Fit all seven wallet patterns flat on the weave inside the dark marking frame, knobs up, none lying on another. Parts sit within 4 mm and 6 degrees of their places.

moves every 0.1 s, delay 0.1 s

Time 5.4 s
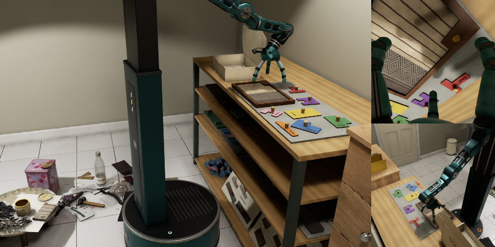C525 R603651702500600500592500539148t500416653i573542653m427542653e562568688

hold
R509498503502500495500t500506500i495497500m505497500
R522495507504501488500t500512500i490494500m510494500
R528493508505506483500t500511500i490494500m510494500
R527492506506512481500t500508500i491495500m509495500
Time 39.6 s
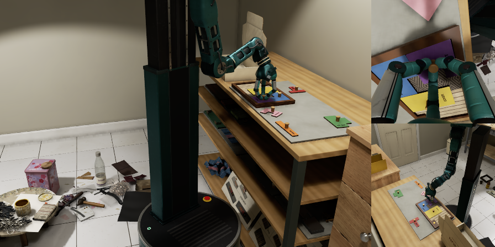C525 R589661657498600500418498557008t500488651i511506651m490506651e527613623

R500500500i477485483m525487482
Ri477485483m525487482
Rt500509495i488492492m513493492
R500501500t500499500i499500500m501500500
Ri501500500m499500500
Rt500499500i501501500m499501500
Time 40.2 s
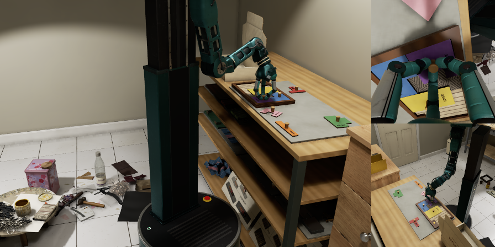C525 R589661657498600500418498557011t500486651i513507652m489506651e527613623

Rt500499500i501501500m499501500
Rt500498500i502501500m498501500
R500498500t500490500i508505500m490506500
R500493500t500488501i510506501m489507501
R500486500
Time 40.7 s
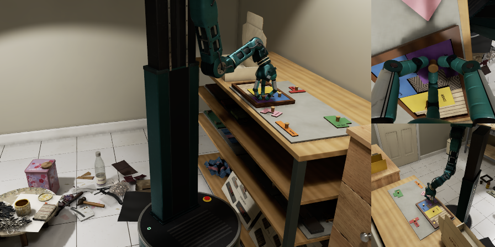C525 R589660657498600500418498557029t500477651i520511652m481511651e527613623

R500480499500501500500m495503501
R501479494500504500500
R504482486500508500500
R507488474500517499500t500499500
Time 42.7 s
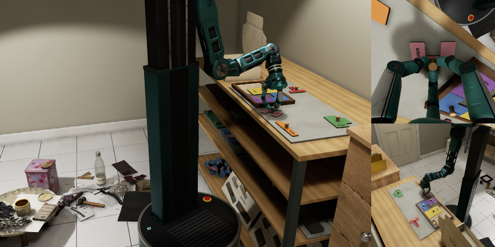C525 R594663629500600500469500595013t500485653i512507653m487507653e530613618

Rt500506496i491495494m509495494
Rt500513494i483490489m517490489
Rt500518490i477487483m523487483
Rt500519489i476486482m524486482
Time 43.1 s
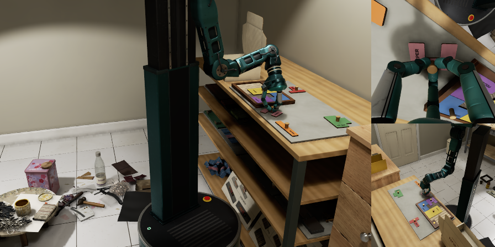C525 R594664629500600500469500595008t500487651i510506651m489506651e530613618

R501498500m524486483
R501494500
R500489500
R500484500t500519489
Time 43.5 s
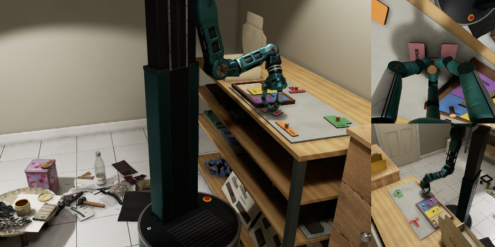C525 R595661629500600500469500595008t500487651i510506651m490506651e530613618

R500484500
R500487500
R500492499
hold
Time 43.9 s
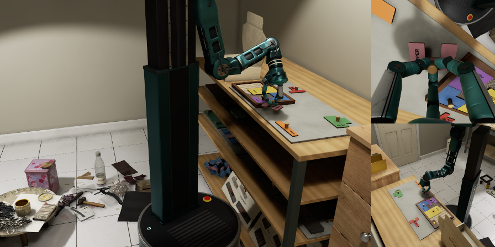C525 R595656629500600500469500595008t500487651i510506651m490506651e531613619

R500499500
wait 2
R500496502500498500500
R500491506500495500500
R500488517500488500500
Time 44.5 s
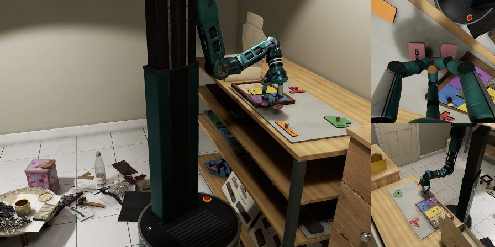C525 R595654630500600500467500594008t500487651i510506651m490506651e531613619

R500487529500479500500
R500491541500471500500
R499496551500465500500
R497500556500463500500
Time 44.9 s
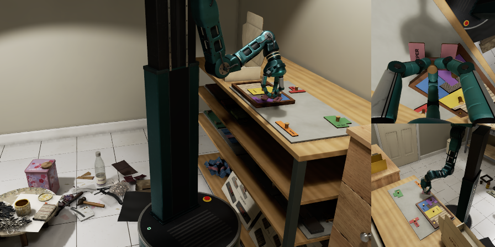C525 R595650644500600500437500578008t500487651i510506651m490506651e531612624

R495501557500463500500
R493503552500468500500
R493506543501474500500
R494512530501482500500
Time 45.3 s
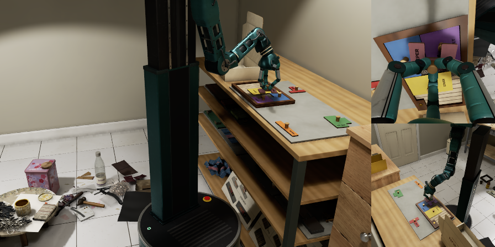C525 R592651667500600498407501538008t500487651i510506651m490506651e531611630

R496517517501489500500
R498516507501495500500
R500512501
R500507500
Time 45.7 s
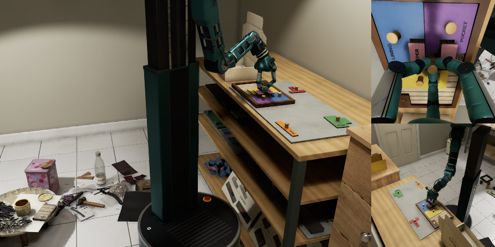C525 R591657674500600499403500523008t500487651i510506651m490506651e530611630

hold
hold
hold
R500501499
R500503499500500499500
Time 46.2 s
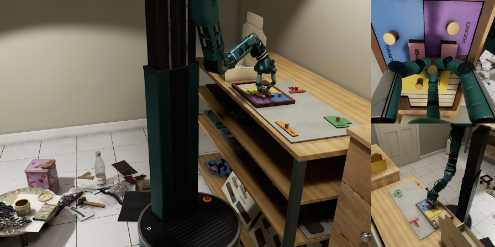C525 R591658674500600499403500524008t500487651i510506651m490506651e530611630

R500504499
R500505500
R500505500
R500504500
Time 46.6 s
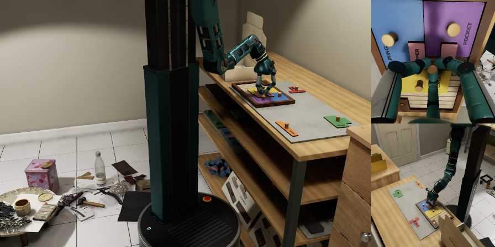C525 R591660673501600499403501524008t500487651i510506651m490506651e530611629

hold
R500501500
hold
hold
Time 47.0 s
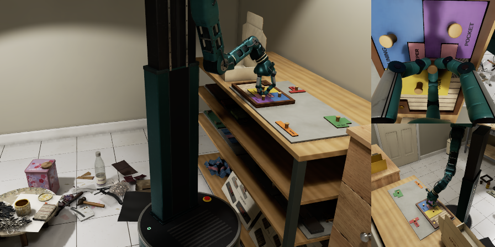C525 R591661673501600499403501524008t500487651i510506651m490506651e530611629

R500500500t500515491i482489488m518490488
R500501500t500505498i494496497m506496497
Rt500499500i501500500m499500500
Rt500499500
Rt500498500i501501500m499501500
Rt500498500i502501500m498501500
Rt500494500i507504500m494503500
R500500500t500489501i514508501m487507501
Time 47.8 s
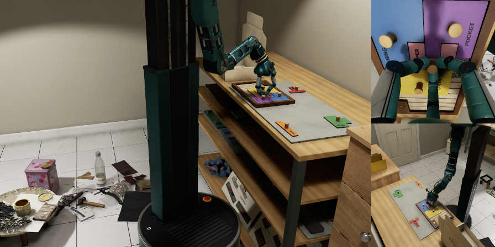C525 R591661674501600499403501524014t500483651i512507651m487507651e530611629

R500495500t500488501i515509501m486508501
R500489500t500489501i513508501m487508501
R500483500t500497501i504502501m495503501
R501479498t500501500i498499500m501499500
